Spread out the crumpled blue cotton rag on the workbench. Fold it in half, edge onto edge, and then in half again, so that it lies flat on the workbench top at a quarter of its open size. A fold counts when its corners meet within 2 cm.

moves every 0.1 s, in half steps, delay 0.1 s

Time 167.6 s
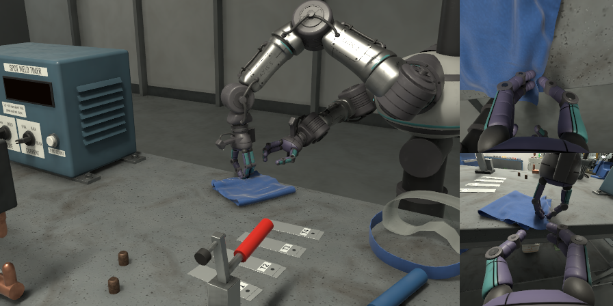C519 R523597510433521429425483564024t500482596i508517597m492517596e589581581 L506602498506599492437510577003t500508596i508494598m492495597e544523512

Lt500497500i500502499m500506500
Lt500496498i500505498m500503499
L500504500t500490495i500510495m500507496
Lt500485492i500514494m500511494
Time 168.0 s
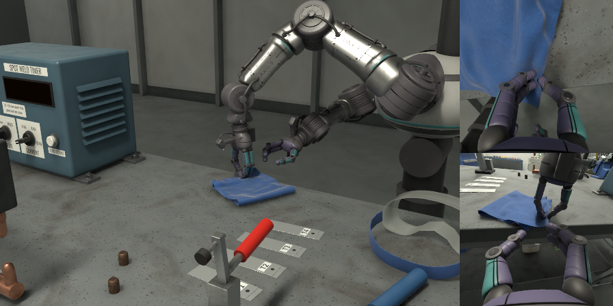C519 R523597510433521429425483564024t500482596i508517597m492517596e589581581 L506602498506599492437510577001t500508597i508494598m492497598e545523512

Lt500483491i500516493m500512494
L501504497
Lm500511494
L500504500
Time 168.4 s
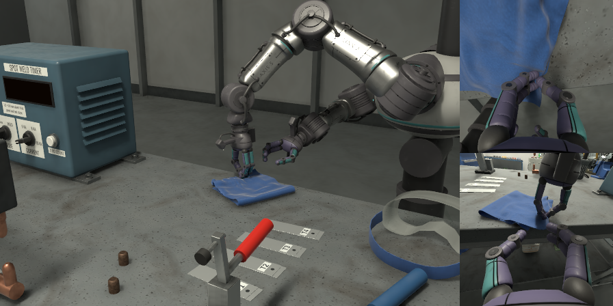C519 R523597510433521429425483564024t500482596i508517597m492517596e589581581 L506602498506599492437510577000t500505596i508498597m492499597e545523512

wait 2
L505488496503502501500
L509472490506504504500
L513466484511508507500
L515468484512510508500
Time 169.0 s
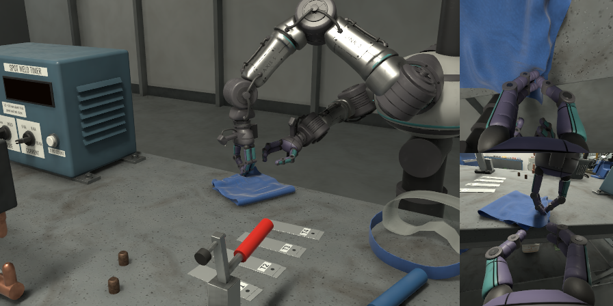C519 R523597510433521429425483564024t500482596i508517597m492517596e589581581 L508597497503600496440505580000t500505596i508498597m492499597e547518509

L511482489508508505500
L503494497
L500498500
hold
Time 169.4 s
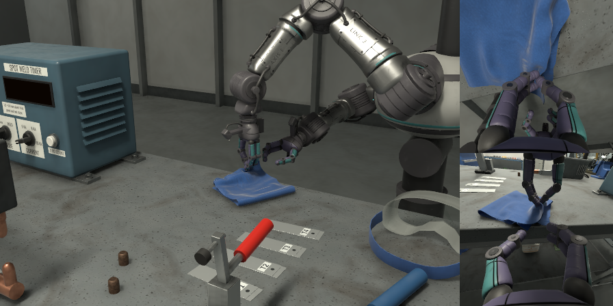C519 R523597510433522429425483564024t500482596i508517597m492517596e589581581 L509595495501600500443501582000t500505596i508498597m492499597e548514506

hold
hold
R499502503511496513500t500497500i500503500m500503500 L489508504497494499500
R498506505523492528500e504510499 L479516506493490498500
R496508506528490536500 L479520506493490498500
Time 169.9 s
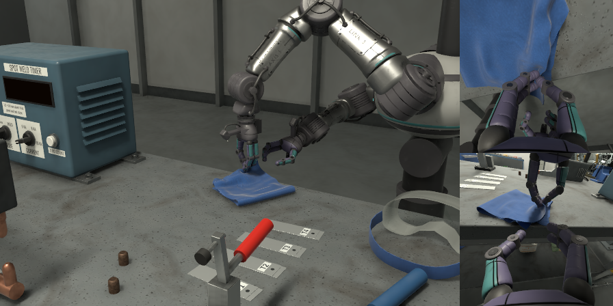C519 R523598510433521428426470560028t500480596i508519597m492519596e589582581 L507597496502600498439503580000t500505596i508498597m492499597e546517508

R496508506532490539500 L487522505497494497500
R496506508534488541500 L493522503
R496508508534488541500 L494518502
R496508508534488541500 L498510501
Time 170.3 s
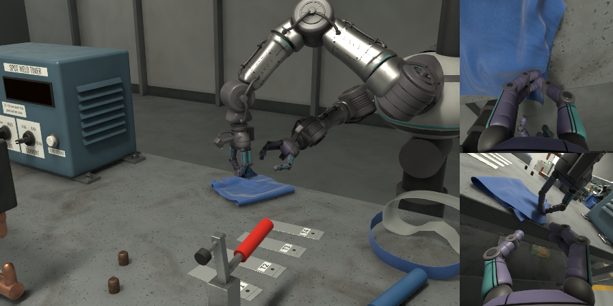C519 R522599512434519428434440545030t500479596i508520597m492520596e589582582 L504601497503600496437505578000t500505596i508498597m492499597e544521509

R496508508534488539500
R498508507534488539500
R496508506534490541500
R496508506534490541500
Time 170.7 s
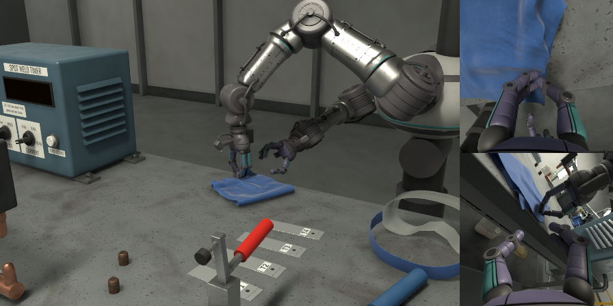C519 R521602513434518427457412518030t500479596i508520597m492520596e589582582 L504602497503600496437505578000t500505596i508498597m492499597e543522509

R496508508534488539500
R498506507530490534500
R497504503522492526500
R499502503512496515500
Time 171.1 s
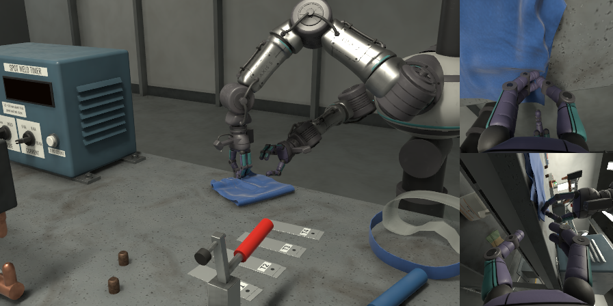C519 R521603515435517426478403497030t500479596i508520597m492520596e589581582 L504602497503600496437505578000t500505596i508498597m492499597e543522509

R500500500
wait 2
L500500500
L500502500
L500504500
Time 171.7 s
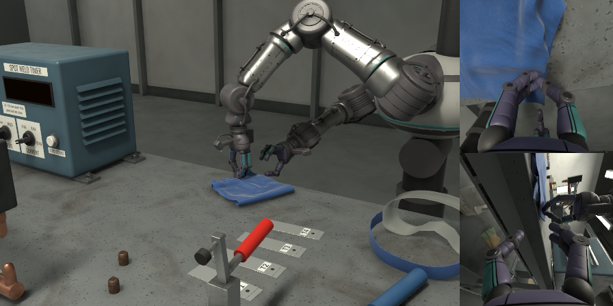C519 R520603515435517426482402493030t500479596i508520597m492520596e589581582 L504602497503600496437505578000t500505596i508498597m492499597e543522509

hold
hold
L503502503
L504502505
L505502509
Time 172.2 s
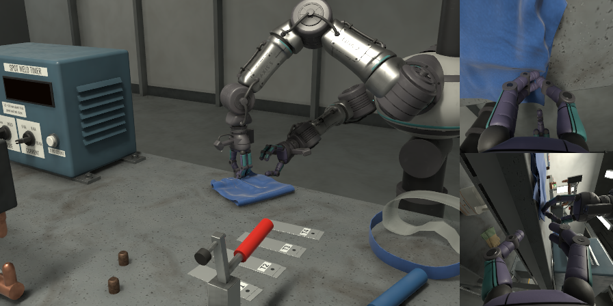C519 R520603515435517426482402493030t500479596i508520597m492520596e589581582 L505602497503600496437505578000t500505596i508498597m492500596e544522509

L509504512
L511502511
L511502511
L508504510i500512494
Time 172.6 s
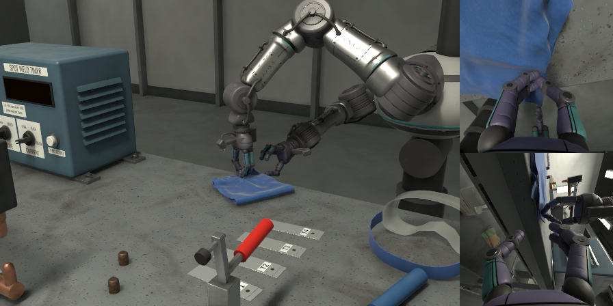C519 R520603515435517426482402493030t500479596i508520597m492520596e589581582 L506602499503600496437505578000t500505596i508498597m492500596e545522510

L508504510
L507502508
L504502505
L503504503
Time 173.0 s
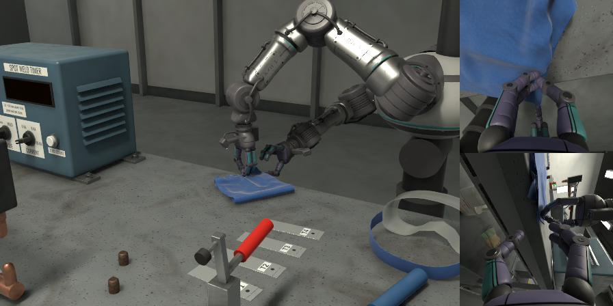C519 R520603515435517426482402493030t500479596i508520597m492520596e589581582 L507602501503600496437505578000t500505596i508498597m492500596e546521512

hold
hold
hold
R498500488500510500500
R493500475500520500500
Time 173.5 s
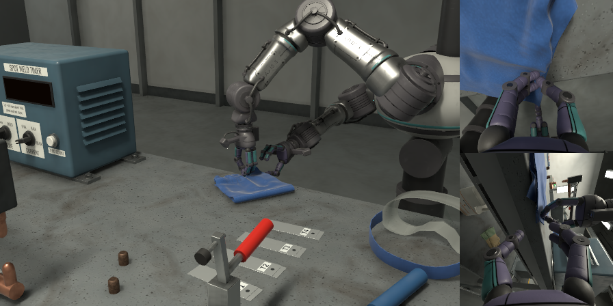C519 R520603515435517426482402493030t500479596i508520597m492520596e589581582 L507602501503600496437505578000t500505596i508498597m492500596e546521512

R489500470500520500500
R485502471502518499500
R483504477502514499500
R484504480
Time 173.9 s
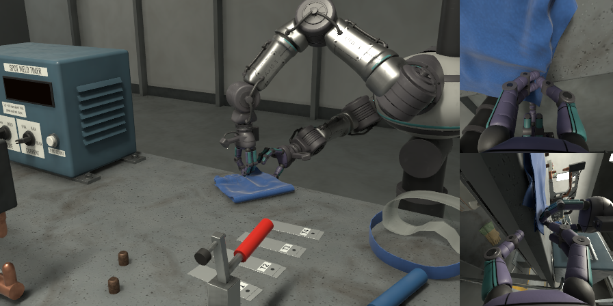C519 R518604509426518435481402495030t500479596i508520597m492520596e591590574 L507602501503600496437505578000t500505596i508498597m492500596e546521512

R484504485500502500500
R484502487
R490500491
hold
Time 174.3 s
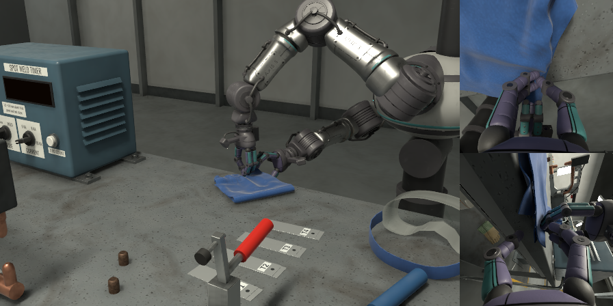C519 R514604505424518438481402496030t500479596i508520597m492520596e589591568 L507602501503600496437505578000t500505596i508498597m492500596e546521512

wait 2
Rt500503500i500496500m500497500
Rt500505500i500495500m500496500
Ri500495500m500496500
Rt500505500i500495500m500496500
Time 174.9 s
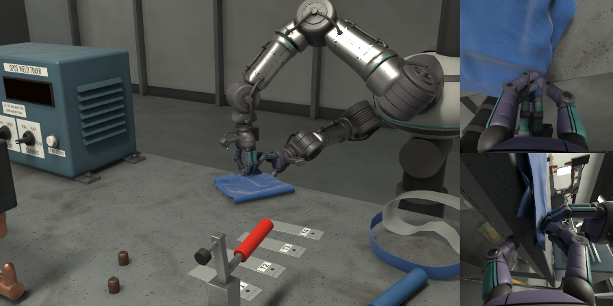C519 R514604505424518438481402496024t500482596i508517597m492518596e589591567 L507602501503600496437505578000t500505596i508498597m492500596e546521512

Rt500505500i500495500m500496500
Rt500505500i500495500m500496500
Rt500505500i500495500m500496500
Rt500505500i500495500m500496500
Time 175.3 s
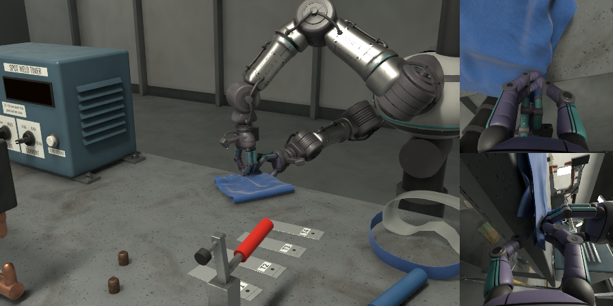C519 R514604505424518438481402496015t500487596i508512597m492514596e589591567 L507602501503600496437505578000t500505596i508498597m492500596e546521512

Rt500505500i500495500m500496500
Rt500505500i500495500m500496500
Rt500505500i500495500m500496500
Rt500505500i500494500m500496500
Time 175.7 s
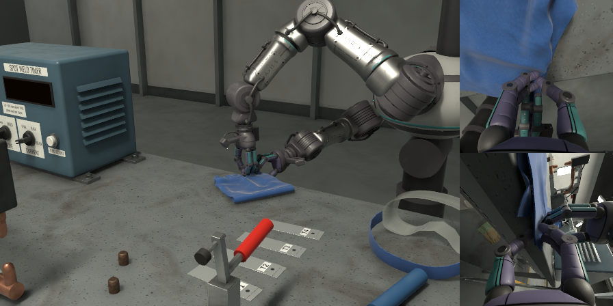C519 R514604505424518438481402496004t500493596i508507597m492510596e589591567 L507602501503600496437505578000t500505596i508498597m492500596e546521512

Rt500505500i500494499m500496500
Rt500506500i500493499m500495500
Rt500507499i500492499m500494500
Rt500503498m500493499
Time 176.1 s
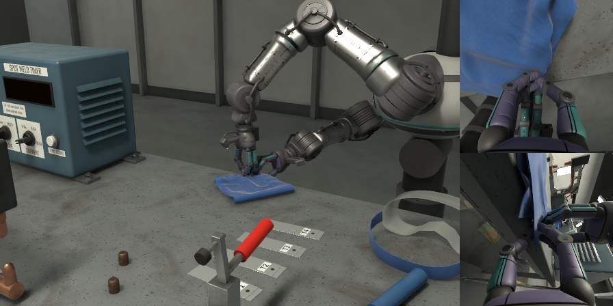C519 R514604505424518438481402496000t500495598i508505598m492508597e589591567 L507602501503600496437505578000t500505596i508498597m492500596e546521512

Ri500495498m500492499
Rm500491498
Rt500507497i500491496m500495498
Rt500513494i500487494m500492495
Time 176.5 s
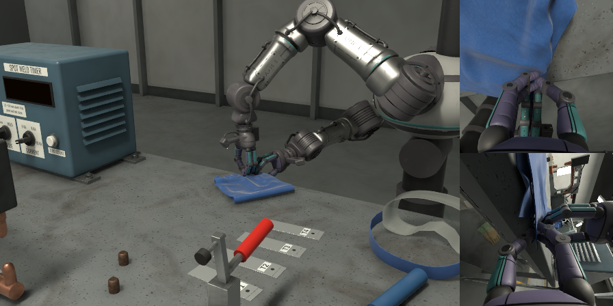C519 R514604505424518438481402496000t500493598i508505599m492504599e589591567 L507602501503600496437505578000t500505596i508498597m492500596e546521512

Rt500518491i500483492m500489493
Rt500519490i500482491m500487493
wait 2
R500494500502502499500 L502496499501500502500
R502486499e504504499 L502490499503500503500
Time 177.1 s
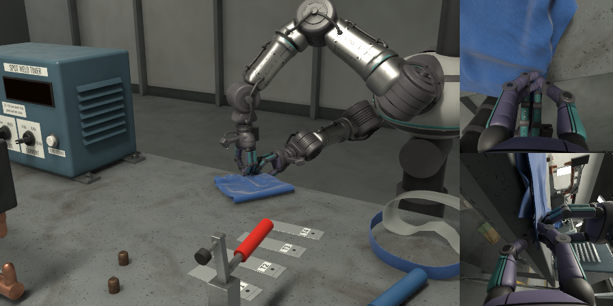C519 R514604505424518438481402496000t500495597i508505599m492505598e589591567 L507602501503600496437505578000t500505596i508498597m492500596e546521512

R503480497503502497500e501502497 L503482497505502502500
R505476492504502494500e497498497 L505478492505504502500
R508474486505502492500e497500493 L508478486503506503500
R510478481507502491500e499504485 L511482483503510501500
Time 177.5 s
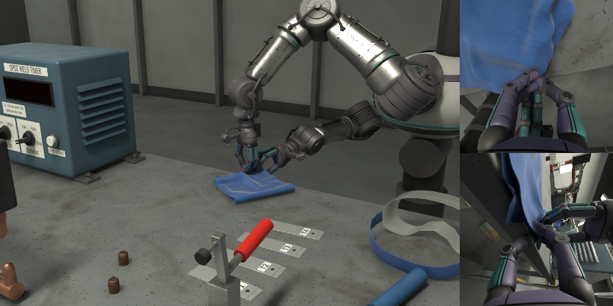C519 R515600504423521439478403494000t500496597i508503599m492505598e589591567 L508599500501600499439501579000t500505596i508498597m492500596e548518510

R511488479507502491500 L510490481500512500500
R511498479506500493500 L510500481500510500500
R509502484503500497500 L510504486500508500500
R507502489503500497500 L507506489
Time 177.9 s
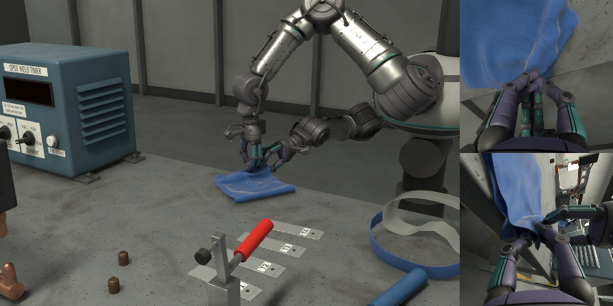C519 R517598500424529441472405489000t500496597i508503599m492505598e589591564 L510596497500600500445500583000t500505596i508498597m492500596e548514507

R504502494 L502504495500502500500
R501500497
hold
hold
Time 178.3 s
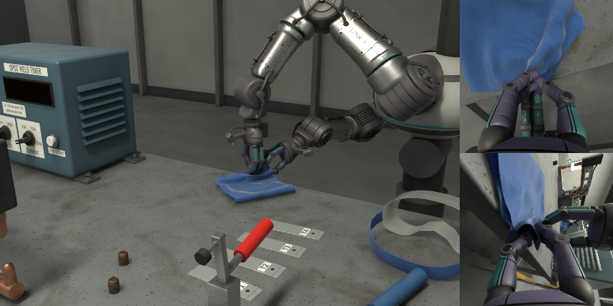C519 R518598498425531442471405488000t500496597i508503599m492505598e589592563 L511597495500600500447500585000t500505596i508498597m492500596e548514506

R500500500
Lt500488493i500510494m500508495
Lt500496497i500501497m500500498
Lt500506499i500492499m500491500
Lt500510501i500489500m500488501
Lt500511501i500489500m500488501
Lt500506501i500493501m500493501
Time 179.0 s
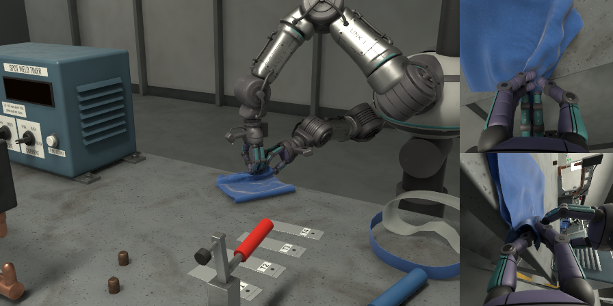C519 R518598498425531442471405488000t500496597i508503599m492505598e589591563 L511597495500600500447500585004t500509595i508493596m492493596e548514506

Lt500502500i500497500m500497500
hold
L497490499
L493476498
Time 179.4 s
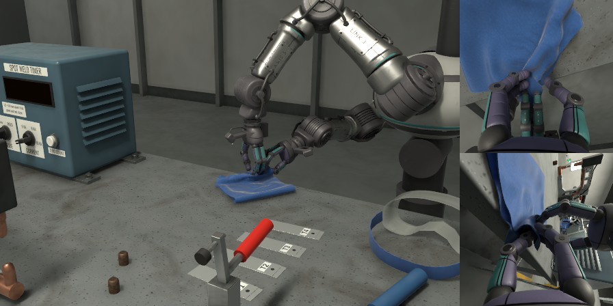C519 R518598498425531442471405488000t500496597i508503599m492505598e589591563 L511597495500600500447500585017t500514596i508486597m492487597e548514506

L482470496500504500500
L464474496500512500500
L450482497500516500500
L442492498500520500500
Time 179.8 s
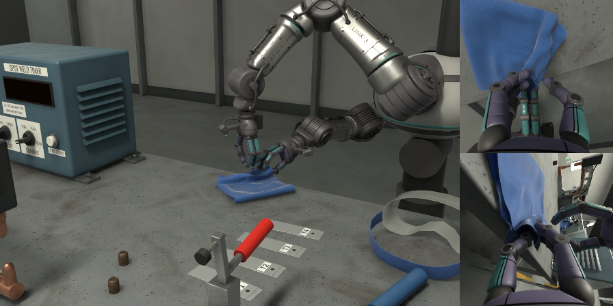C519 R518598498425531442471405488000t500496597i508503599m492505598e589591563 L507592495500600500450500587017t500514596i508486597m492487597e548513505

L444496497500520500500
L454498498500516500500
L471500498500510500500
hold
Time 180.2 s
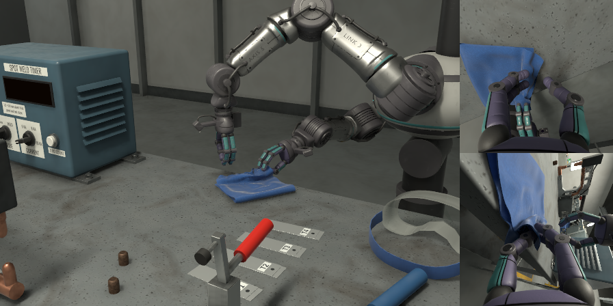C519 R518598498425531442471405488000t500496597i508503599m492505598e589591563 L495591494500600500462500593017t500514596i508486597m492487597e541518502

hold
hold
L503516507498510501500
L505532513496520500500
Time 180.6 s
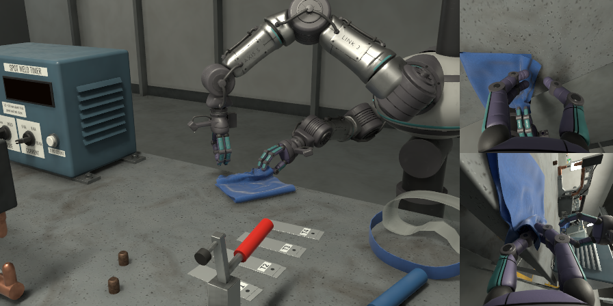C519 R518598498425531442471405488000t500496597i508503599m492505598e589591563 L493591494500600500465500594017t500514596i508486597m492487597e540520502

L505536513496518500500
L503532509496512501500
L503528503498508501500
L502524499
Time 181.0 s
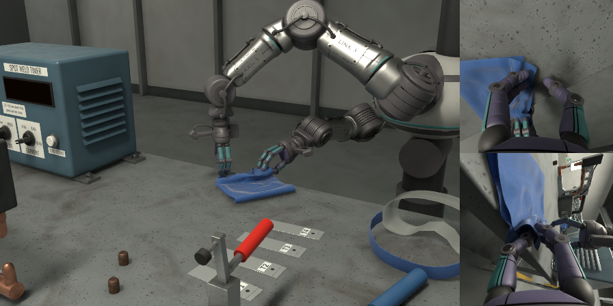C519 R518598498425531442471405488000t500496597i508503599m492505598e589591563 L494598497500600497476503597017t500514596i508486597m492487597e539523504

L502514499
L500504500
hold
hold
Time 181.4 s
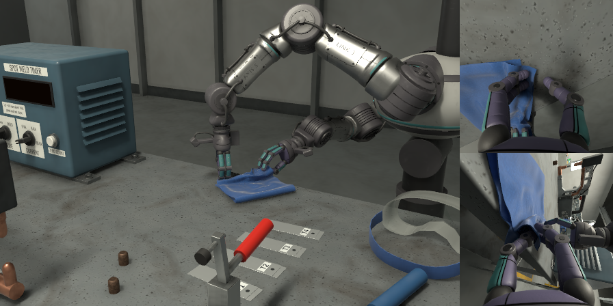C519 R518598498425531442471405488000t500496597i508503599m492505598e589591563 L494601497500600497477503597017t500514596i508486597m492487597e538524504

hold
L500502500495500498500
L501502502492502496500
L501502502
hold
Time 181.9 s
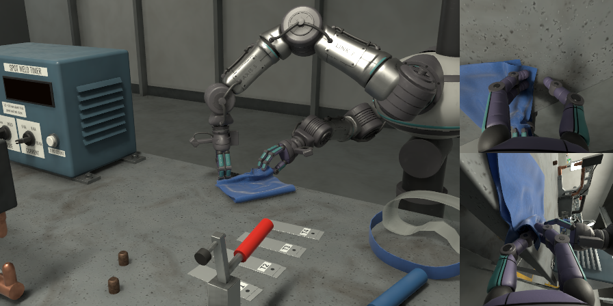C519 R518598498425531442471405488000t500496597i508503599m492505598e589591563 L494602497502600493478507597017t500514596i508486597m492487597e538526505

Li500501500
hold
Lt500498500i500502500m500502500
Lt500495500i500504500m500505500
Li500504500
Lt500495500i500504500m500505500
Lt500495500i500504500m500505500
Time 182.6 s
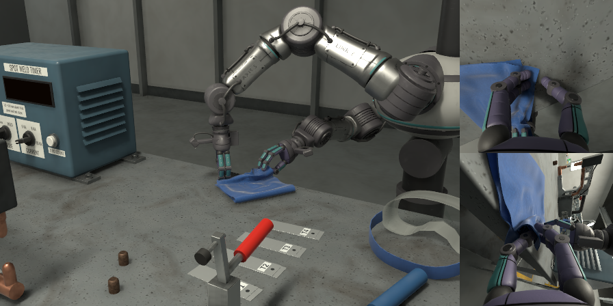C519 R518598498425531442471405488000t500496597i508503599m492505598e589591563 L494602497502600493478507597010t500511596i508489596m492490597e538526505

Lt500495500i500504500m500505500
Lt500495500i500504500m500505500
Lt500495500i500505500m500505500
L500502500t500494500i500505500m500506500
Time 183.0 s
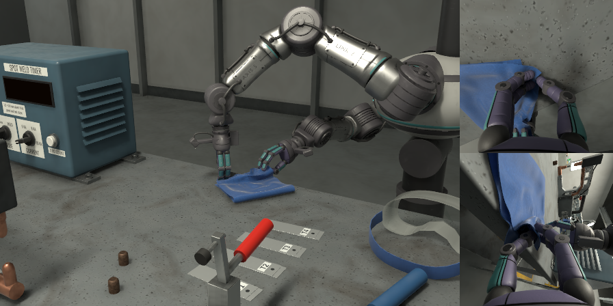C519 R518598498425531442471405488000t500496597i508503599m492505598e589591563 L494602497502600493478507597000t500505597i508493597m492495597e538526505

Lt500494500i500506500m500506500
Lt500498499i500507499m500507499
Lt500497498i500505499m500506498
L500504500t500489495i500508496m500509496
L500502500t500484492i500511495m500512494
